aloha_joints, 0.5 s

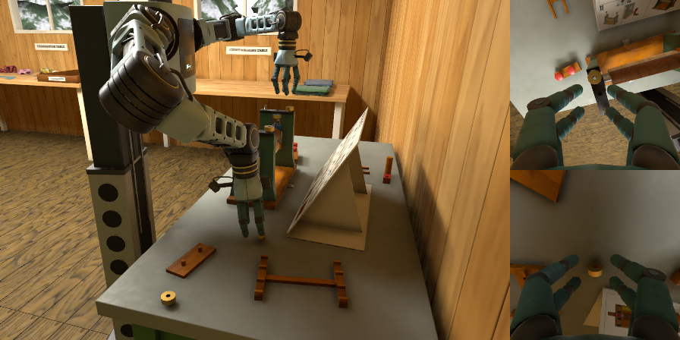R joints 45 73 -91 131 -139 64 160, 306 -243 45, 13 1 -99, 0 100 1, 42, tips 19 -29 131, 19 29 131, -19 29 131, -19 -29 131. L joints 104 69 -97 121 -82 93 -69, 404 259 299, 0 0 -100, -52 -85 0, 32, tips 19 24 131, 19 -24 131, -19 -23 131, -19 24 131. Torso joints 765. Base. Camera 327 -1010 481, -2 93 -36, 100 2 1
[1.816, 1.196, -1.685, 2.119, -1.435, 1.622, -1.202, 0.29, 0.019, 0.024, 0.131, 0.019, -0.024, 0.131, -0.019, -0.023, 0.131, -0.019, 0.024, 0.131, 0.779, 1.275, -1.582, 2.286, -2.427, 1.117, 2.787, 0.37, 0.019, -0.029, 0.131, 0.019, 0.029, 0.131, -0.019, 0.029, 0.131, -0.019, -0.029, 0.131, 0.765, 0.000, 0.000, 0.000]

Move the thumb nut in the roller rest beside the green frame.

[1.816, 1.196, -1.685, 2.119, -1.436, 1.622, -1.202, 0.29, 0.018, 0.025, 0.131, 0.019, -0.024, 0.131, -0.019, -0.023, 0.131, -0.019, 0.023, 0.131, 0.763, 1.247, -1.591, 2.256, -2.449, 1.114, 2.799, 0.38, 0.019, -0.030, 0.131, 0.019, 0.030, 0.131, -0.019, 0.029, 0.131, -0.019, -0.029, 0.131, 0.765, 0.000, 0.000, 0.000]
